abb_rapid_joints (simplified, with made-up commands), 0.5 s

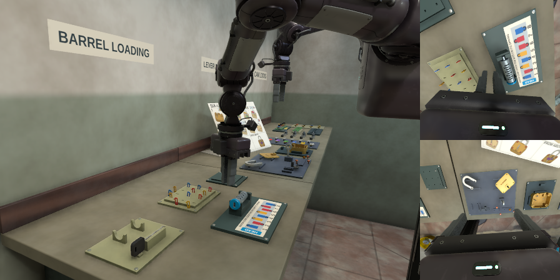R joints -19 131 24 118 -69 33 140, 418 -316 286, 0 0 -100, 0 -100 0, 110. L joints 99 44 -117 109 -68 -1 35, 438 195 80, 0 1 -100, -88 47 0, 13. Torso joints 796. Base. Camera 185 856 325, 42 -89 -19, -90 -43 3
T_ROB_R: MoveAbsJ [-19.0,131.3,23.8,117.6,-68.9,33.2,139.6], v10, fine, tool0;
T_ROB_R: g_MoveTo 110.0;
T_ROB_L: MoveAbsJ [98.6,44.0,-117.0,108.7,-68.5,-1.4,35.2], v10, fine, tool0;
T_ROB_L: g_MoveTo 12.7;
Set_torso [795.7];
Set_base [0.0,0.0,0.0];

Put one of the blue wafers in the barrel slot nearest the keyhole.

T_ROB_R: MoveAbsJ [-18.9,131.3,23.8,117.6,-69.0,33.2,139.6], v10, fine, tool0;
T_ROB_L: MoveAbsJ [100.2,35.9,-122.9,92.5,-62.2,5.6,-17.7], v150, fine, tool0;
